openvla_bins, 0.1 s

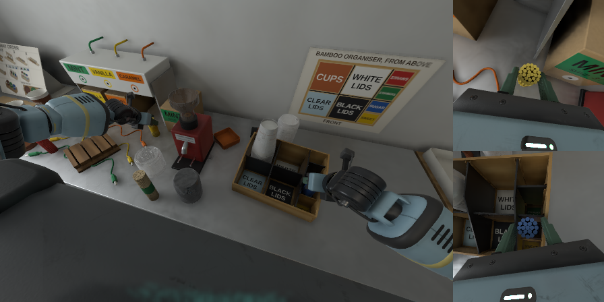R 293 102 555, 10 12 99, 99 13 -11, 50. L -360 -137 801, 11 1 99, 99 12 -11, 40. Base. Head 17 49. Camera 594, 0 -66 -75

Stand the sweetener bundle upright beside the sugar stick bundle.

128 128 128 128 128 128 116 128 128 128 128 128 128 81 128 128 128 128 128
